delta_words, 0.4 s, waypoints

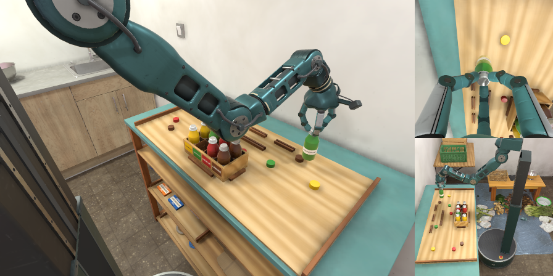R 336 397 604, 7 100 4, -97 8 -22, 19, tips 0 -19 152, 15 9 152, -15 9 152. Base. Camera 577, -2 57 82, 100 4 0

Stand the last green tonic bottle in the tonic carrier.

R left 93 up 40 away 19 ccw 3 tipleft 1 close 15t500514493i482490489m518489489 B500500500
